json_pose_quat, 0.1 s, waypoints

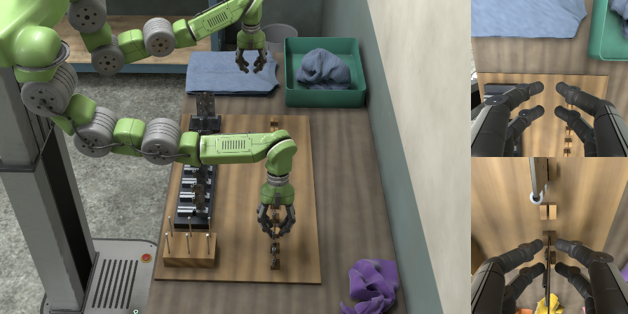R 653 -279 93, 0 -26 -97, 100 0 0, 13, tips 18 -15 146, 18 14 147, -18 15 147, -18 -14 147. L 567 332 217, 0 7 -100, 100 0 0, 15, tips 19 15 147, 18 -15 147, -18 -15 147, -18 15 146. Base. Camera 611 -1375 1369, -4 73 -68, 100 5 -2
{"right": {"position": [0.653, -0.279, 0.093], "rotation": [0.090, 0.702, 0.700, -0.093], "gripper": 0.013, "thumb": [0.018, -0.015, 0.146], "index": [0.018, 0.014, 0.147], "middle": [-0.018, 0.015, 0.147], "ring": [-0.018, -0.014, 0.147]}, "left": {"position": [0.567, 0.332, 0.217], "rotation": [0.022, -0.706, -0.708, -0.025], "gripper": 0.015, "thumb": [0.019, 0.015, 0.147], "index": [0.018, -0.015, 0.147], "middle": [-0.018, -0.015, 0.147], "ring": [-0.018, 0.015, 0.146]}, "base": [0.000, 0.000, 0.000]}

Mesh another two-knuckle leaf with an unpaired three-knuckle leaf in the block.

{"right": {"position": [0.652, -0.279, 0.083], "rotation": [0.091, 0.697, 0.705, -0.092], "thumb": [0.018, -0.014, 0.146], "middle": [-0.018, 0.014, 0.146], "ring": [-0.018, -0.014, 0.146]}, "left": {"position": [0.566, 0.333, 0.217], "rotation": [0.023, -0.701, -0.712, -0.026], "thumb": [0.019, 0.017, 0.147], "middle": [-0.018, -0.016, 0.146]}}
